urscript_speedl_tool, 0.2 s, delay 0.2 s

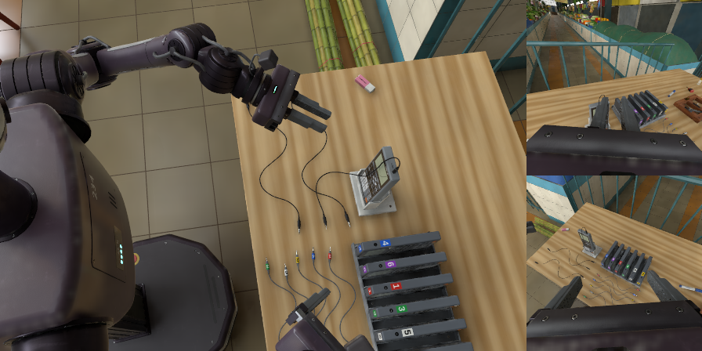R 124 658 22, 52 73 44, 67 -3 -74, 110. L 111 760 400, 90 29 -33, -34 -3 -94, 19. Base. Camera 1141, 0 93 36, 100 0 0

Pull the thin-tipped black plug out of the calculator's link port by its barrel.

speedl(in_tool([0.000, 0.002, 0.001, 0.00, 0.00, 0.00]), a=5) # right
rq_move(0) # right
speedl(in_tool([-0.047, 0.040, 0.133, 0.53, -0.25, -0.23]), a=5) # left
rq_move(210) # left
set_base([0.000, 0.000, 0.00])
